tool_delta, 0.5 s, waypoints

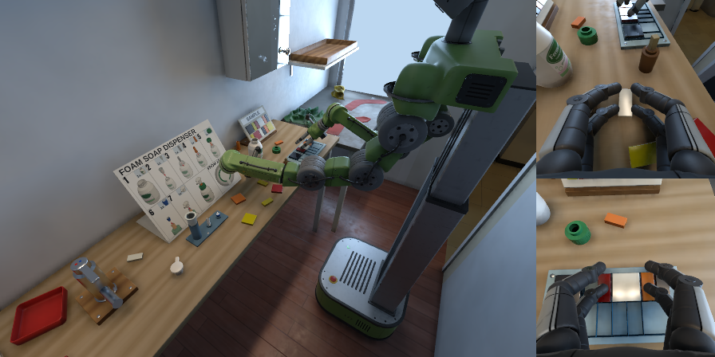R 171 665 1114, -51 79 35, 56 -1 83, 54, tips 18 -35 147, 18 35 147, -18 35 146, -18 -35 146. L -19 684 894, 53 61 58, 74 0 -67, 12, tips 18 14 147, 18 -14 146, -18 -16 147, -18 16 147. Base. Camera 712, -1 63 77, 100 2 0

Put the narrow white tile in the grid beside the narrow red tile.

R540473455508500489484t500508500i500492500m500491500r500509500 L558500449501500499488t500490496i500513495m500516494r500485494 B500500500
